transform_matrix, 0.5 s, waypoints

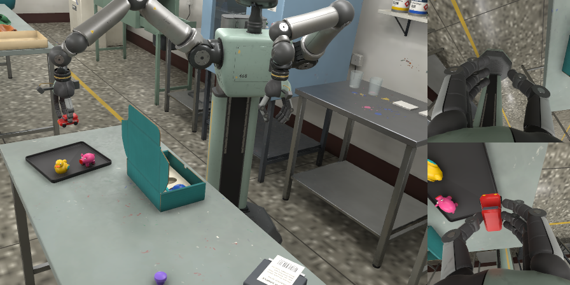R 201 -772 147, -8 2 -100, -93 -37 7, 29, tips 0 -37 145, 23 15 147, 0 10 146, -23 15 147. L 482 -41 237, 0 0 -100, 0 -100 0, 32, tips 0 25 145, 23 -24 147, 0 -24 147, -23 -24 147. Base. Camera 1841 -618 805, -87 23 -42, 22 97 8
right matrix: 0.368 -0.926 -0.082 0.201 -0.929 -0.371 0.019 -0.772 -0.048 0.069 -0.996 0.147; gripper: 0.029; thumb: 0.000 -0.037 0.145; index: 0.023 0.015 0.147; middle: 0.000 0.010 0.146; ring: -0.023 0.015 0.147
left matrix: 1.000 0.000 -0.004 0.482 0.000 -1.000 0.003 -0.041 -0.004 -0.003 -1.000 0.237; gripper: 0.032; thumb: 0.000 0.025 0.145; index: 0.023 -0.024 0.147; middle: 0.000 -0.024 0.147; ring: -0.023 -0.024 0.147
base: 0.000 0.000 0.000

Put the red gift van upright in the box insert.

right matrix: -0.469 -0.875 -0.122 0.206 -0.883 0.468 0.040 -0.660 0.022 0.126 -0.992 0.167; gripper: 0.015; thumb: 0.000 -0.030 0.144; middle: 0.000 0.002 0.142
left matrix: 1.000 0.000 -0.003 0.482 0.000 -1.000 0.002 -0.041 -0.003 -0.002 -1.000 0.238
base: -0.001 -0.001 0.001
